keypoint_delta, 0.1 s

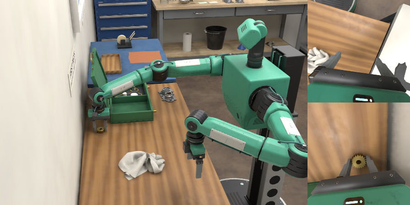R -300 1049 1623, 1 100 0, -99 1 -13, 45. L 153 897 1117, 0 100 0, 19 0 -98, 110. Base. Camera 1064, 0 48 88, 100 1 0

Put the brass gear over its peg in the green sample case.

R500488500490500498510500501 L500500500500500500500500500
